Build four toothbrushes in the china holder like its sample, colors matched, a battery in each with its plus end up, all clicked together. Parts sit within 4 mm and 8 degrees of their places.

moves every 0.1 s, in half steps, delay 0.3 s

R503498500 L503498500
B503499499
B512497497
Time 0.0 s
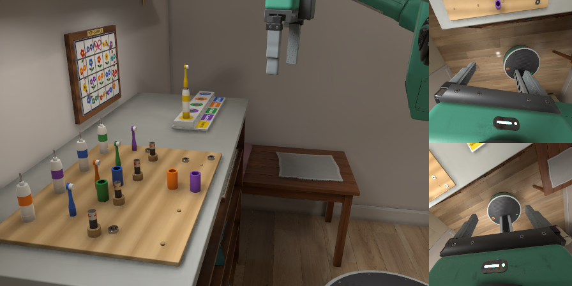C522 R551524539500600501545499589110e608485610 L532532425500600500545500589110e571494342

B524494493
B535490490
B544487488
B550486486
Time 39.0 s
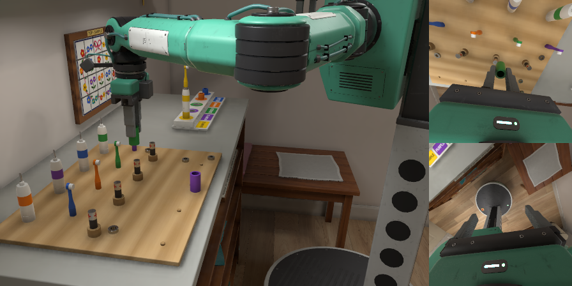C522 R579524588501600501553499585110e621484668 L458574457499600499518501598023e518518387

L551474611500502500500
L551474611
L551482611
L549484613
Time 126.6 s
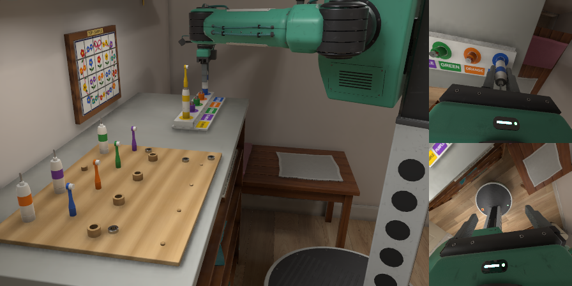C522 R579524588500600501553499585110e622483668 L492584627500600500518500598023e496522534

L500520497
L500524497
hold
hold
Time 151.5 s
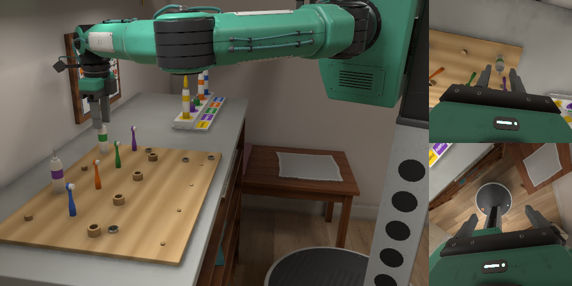C522 R579524588500600501553499585110e622483668 L427586485500600499518501598042e489520417

L503518500
hold
hold
L503498500500500500460
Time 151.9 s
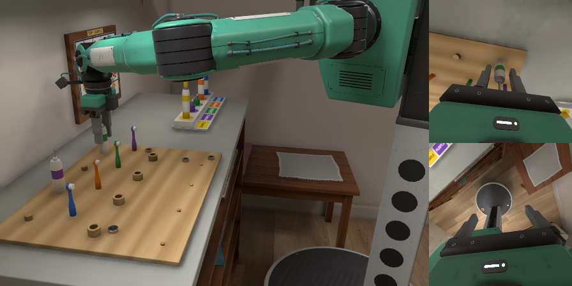C522 R579524588500600501553499585110e622483668 L427594485500600499518501598042e489522417

L503498500500500500460
L503498500500500500464
hold
hold
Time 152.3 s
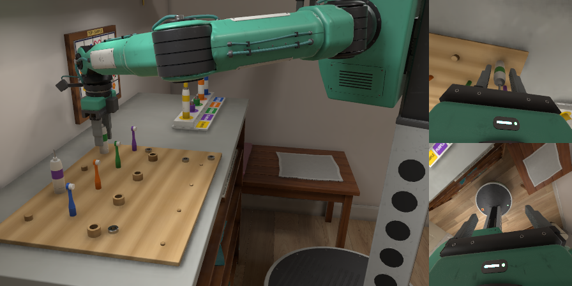C522 R579524588500600501553499585110e622483668 L427595485500600499518501598026e489523417

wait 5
L504486502
L504474502
L505466504e498486501
L506466508
L512470521
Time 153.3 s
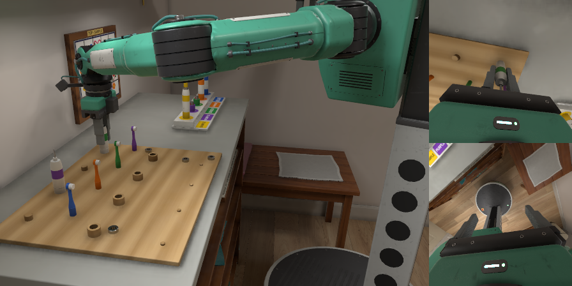C522 R579524588501600501553499585110e622483668 L427594485500600499518501598023e489522417

L518472539
L527470557
L535464576
L542460593
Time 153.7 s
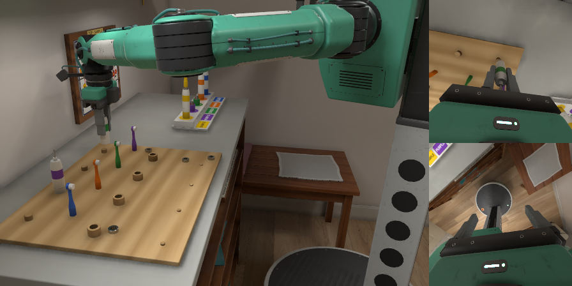C522 R579524588500600501553499585110e622483668 L429587489500600499518500598023e488520418

L548462604e469486559
L549468605e468484568
L551472604e469490574
L552478606e471496580
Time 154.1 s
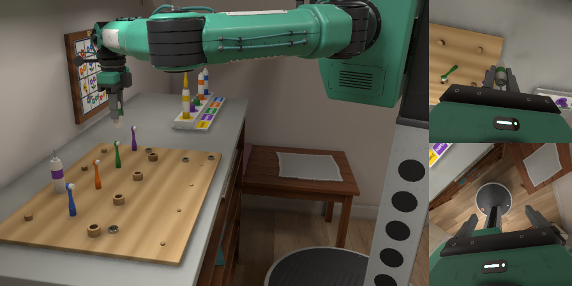C522 R579524588500600501553499585110e622483668 L436580506500600499518501598023e482518428

L553484607e474500583
L554490606e477498588
L558494604e481496590
L561496604e485500592
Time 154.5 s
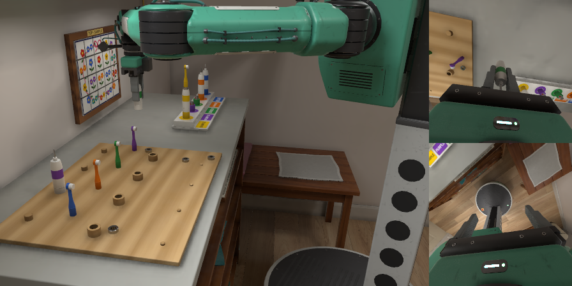C522 R579524588500600501553499585110e622483668 L447575530500600499518501598023e477516444

L564494602e489504594
L566494598e495500592
L569494596e500498592
L570494593e504500591
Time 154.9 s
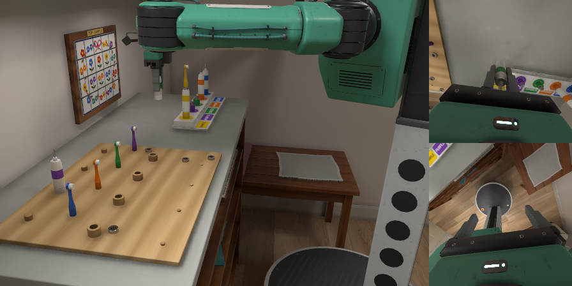C522 R579524588500600501553499585110e622482668 L459574553500600499518501598023e473516464

L568494587e508498590
L562498576
L553504563
L540514545502500499500
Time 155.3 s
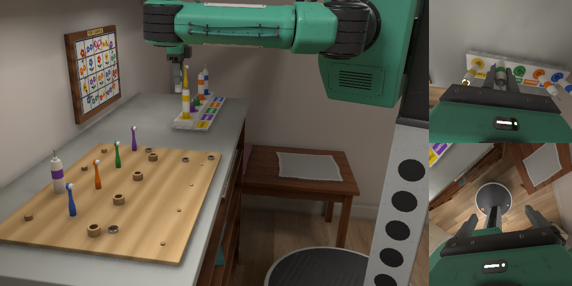C522 R579524588500600501553499585110e622483668 L474573574500600499518501598023e474515484

L528522529
L514524512
L504520502
L500510497
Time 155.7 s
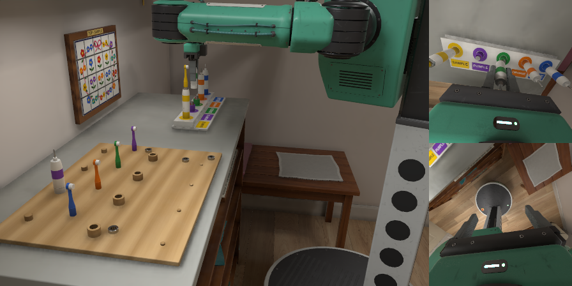C522 R579524588500600501553499585110e622483668 L484575587500600499518501598023e476517495

hold
hold
hold
hold
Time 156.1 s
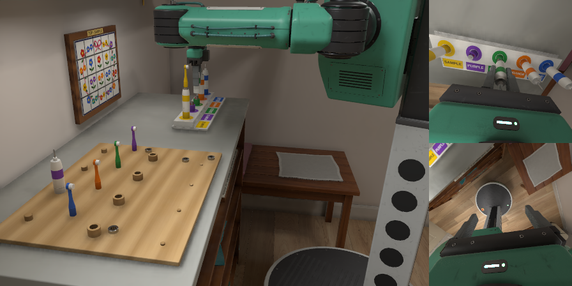C522 R579524588500600501553499585110e622483668 L485579589500600500518500598023e477519496

hold
L499500496
hold
L501498494
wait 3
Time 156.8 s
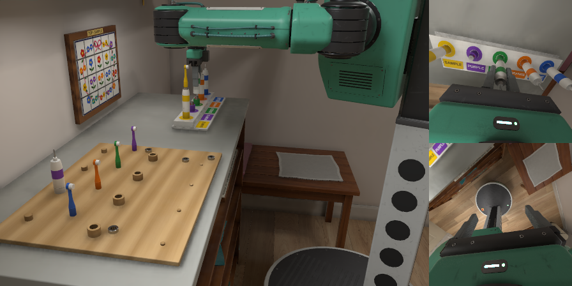C522 R579524588500600501553499585110e622483668 L485579588500600500518500598023e476519495

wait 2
L502500499
L502502499
L500506497
L500506497
L500508497
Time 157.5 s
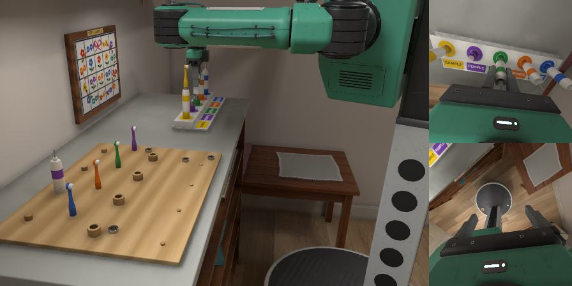C522 R579524588500600501553499585110e622483668 L485580588500600500518500598023e476519495

L502508499
L502506499
L502506499
L502506499
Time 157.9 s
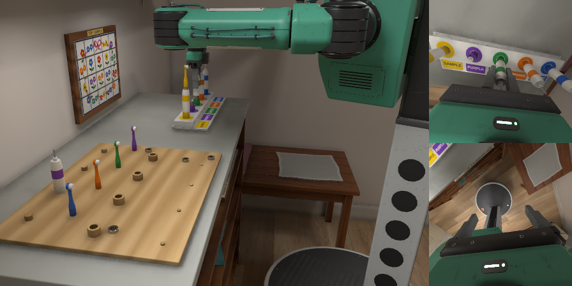C522 R579524588500600501553499585110e622483668 L485582588500600500518500598023e476520495

L500506497
L500504497
hold
hold
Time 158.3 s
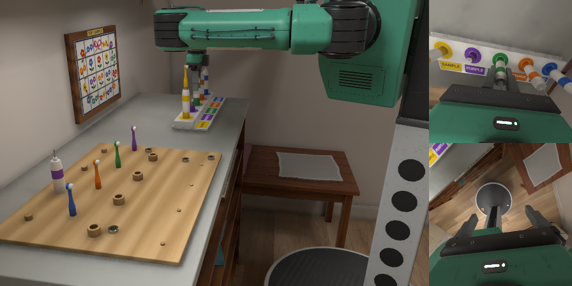C522 R579524588500600501553499585110e622483668 L485584588500600500518500598023e477521496

hold
L502502499
L502508499
L500510497
L502514496
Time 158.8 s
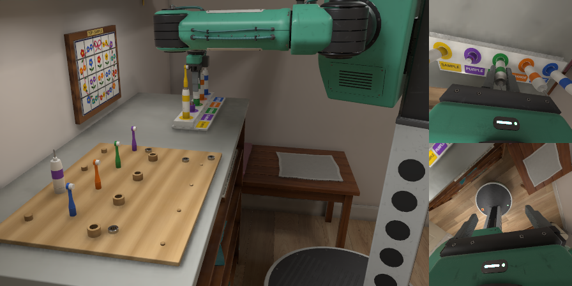C522 R579524588500600501553499585110e622483668 L485584588500600500518500598023e477522496

L500520497e501504502
L500522497
L502522499
hold
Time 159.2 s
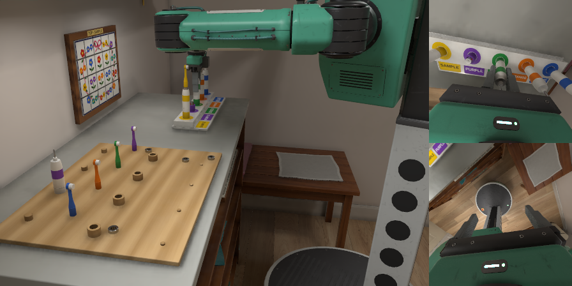C522 R579524588500600501553499585110e622482668 L485585588500600500518500598023e477522496

L500514497
L500504497
L500496497
L502490496
